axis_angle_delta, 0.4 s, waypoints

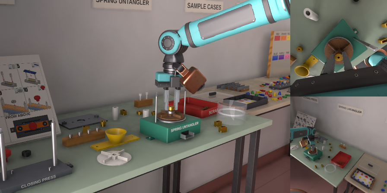R 544 128 99, 0 0 -100, -54 -84 0, 23. Camera -207 982 396, 70 -68 -23, -69 -72 2

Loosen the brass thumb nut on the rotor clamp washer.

position: 0.0 0.1 -0.1; rotation: 0.00 0.00 1.00 34.9; gripper: 1.7
